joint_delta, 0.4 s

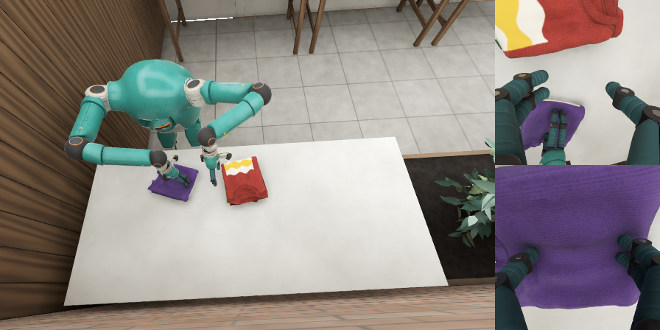R joints 132 29 -93 96 102 -71 22, 435 89 823, 3 3 -100, 35 94 4, 95, tips 0 -57 146, 12 55 147, -12 55 146. L joints 131 99 -84 121 101 -84 -129, 474 304 961, 23 -1 -97, 97 0 23, 69, tips 0 44 146, 12 -42 147, -12 -43 146. Torso joints 357. Base. Camera 915 465 1963, -43 -2 -90, 4 100 -4

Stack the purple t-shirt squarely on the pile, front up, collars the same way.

R526492480539502526682498t500502500i500500500m500500501 L504501502499502496499501t500500500i500500500m500500500 T498 B500500500
